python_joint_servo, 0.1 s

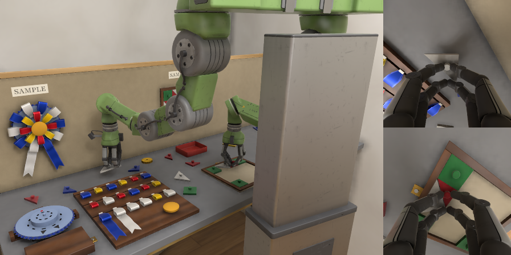R joints -12 -35 73 57 140 118 -76, 420 -127 887, 0 0 -100, -68 -74 0, 11, tips 18 -13 146, 18 14 146, -18 6 147, -18 -8 146. L joints 19 15 37 46 138 121 -87, 564 362 910, 0 0 -100, 89 -45 0, 8, tips 19 12 146, 18 -12 146, -18 -4 146, -18 6 146. Torso joints 806. Base. Camera -634 553 1452, 86 -40 -31, -41 -91 0
right.servo_j([-0.201, -0.605, 1.278, 0.999, 2.450, 2.055, -1.319])
right.gripper.move(0.011)
right.move_thumb(0.018, -0.013, 0.146)
right.move_index(0.018, 0.014, 0.146)
right.move_middle(-0.018, 0.006, 0.147)
right.move_ring(-0.018, -0.008, 0.146)
left.servo_j([0.326, 0.269, 0.645, 0.801, 2.416, 2.112, -1.523])
left.gripper.move(0.008)
left.move_thumb(0.019, 0.012, 0.146)
left.move_index(0.018, -0.012, 0.146)
left.move_middle(-0.018, -0.004, 0.146)
left.move_ring(-0.018, 0.006, 0.146)
torso.move(0.806)
base.move(0.000, 0.000, 0.000)

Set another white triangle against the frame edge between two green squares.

right.servo_j([-0.201, -0.605, 1.277, 0.999, 2.451, 2.054, -1.319])
right.gripper.move(0.015)
right.move_thumb(0.018, -0.016, 0.146)
right.move_index(0.018, 0.017, 0.146)
right.move_middle(-0.018, 0.007, 0.147)
right.move_ring(-0.018, -0.011, 0.146)
left.servo_j([0.268, 0.081, 0.834, 0.895, 2.323, 2.268, -1.710])
left.gripper.move(0.000)
left.move_thumb(0.019, 0.001, 0.141)
left.move_index(0.018, 0.004, 0.139)
left.move_middle(-0.018, 0.010, 0.138)
left.move_ring(-0.018, -0.008, 0.138)
